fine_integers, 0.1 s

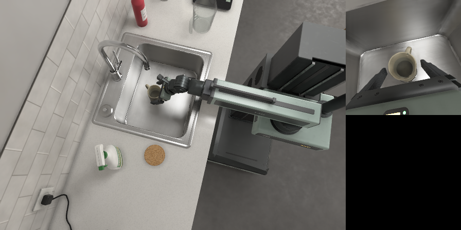R 52 -674 818, 1 -54 -84, -100 0 0, 110. Camera 431 -469 1979, -23 -7 -97, -26 97 -1
5220,-67429,81799,18999,-18928,5664,10989

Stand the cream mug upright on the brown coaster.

5213,-67336,79240,18910,-18840,5782,10989
